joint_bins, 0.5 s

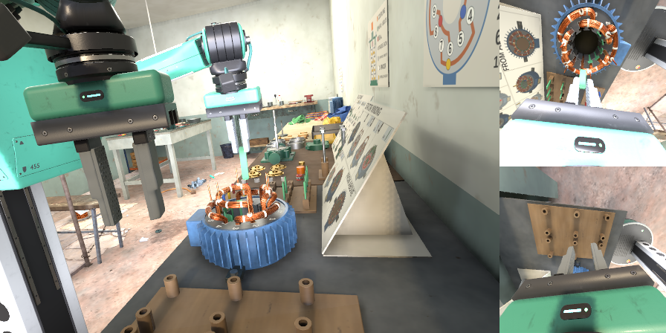R joints 104 60 -101 105 -83 89 -61, 569 -343 1033, 1 0 -100, -96 -26 -1, 32. L joints 104 17 -103 92 102 -88 -15, 580 26 1020, -1 13 -99, -100 -5 1, 14. Torso joints 634. Base. Camera 749 -571 1122, -25 94 -23, 97 22 -13

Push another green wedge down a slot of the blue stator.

128 128 128 128 128 128 128 75 117 126 121 129 116 138 123 0 128 128 128 128
